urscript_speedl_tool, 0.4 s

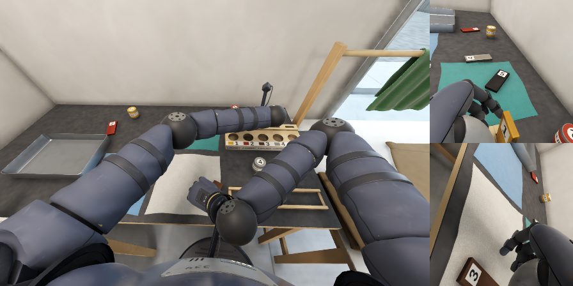R -26 470 167, 18 91 38, -90 -1 44, 38, tips 15 10 125, 16 83 126, 6 44 74, -10 40 66, -22 39 59. L 90 431 517, -1 71 70, 100 1 0, 22, tips 16 -21 124, 15 -72 125, 6 -45 63, -10 -43 56, -22 -42 51. Base. Head 5 50. Camera 1392, 0 76 64, 100 0 0

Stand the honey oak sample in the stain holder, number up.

speedl(in_tool([0.000, 0.000, 0.000, 0.00, 0.00, 0.00]), a=5) # right
rq_move(153) # right
set_thumb([0.000, 0.000, 0.000]) # right
set_index([0.000, 0.000, 0.000]) # right
set_middle([0.000, 0.000, 0.000]) # right
set_ring([0.000, 0.000, 0.000]) # right
set_little([0.000, 0.000, 0.000]) # right
speedl(in_tool([0.000, 0.000, 0.000, 0.00, 0.00, 0.00]), a=5) # left
rq_move(181) # left
set_thumb([0.000, 0.024, 0.002]) # left
set_index([-0.001, -0.022, 0.002]) # left
set_middle([0.000, 0.000, 0.000]) # left
set_ring([0.000, 0.000, 0.000]) # left
set_little([0.000, 0.000, 0.000]) # left
set_base([0.000, 0.000, 0.000])
set_head([0.00, 0.00])
